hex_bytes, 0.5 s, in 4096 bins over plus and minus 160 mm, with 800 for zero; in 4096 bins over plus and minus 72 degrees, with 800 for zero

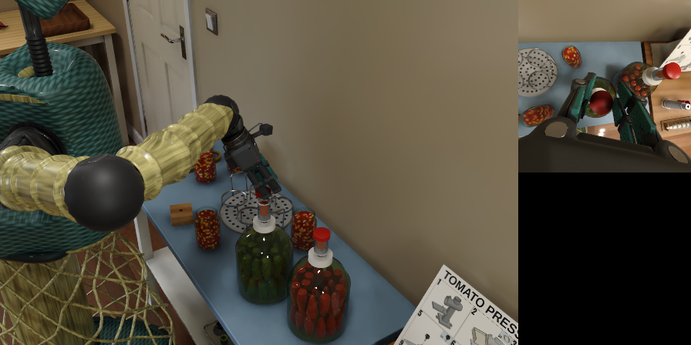R 8 799 1145, 46 88 7, 17 -1 -99, 39. Camera 1911, -1 56 83, 100 2 0

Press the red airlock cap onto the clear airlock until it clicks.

7FB81081880D84D801BC5
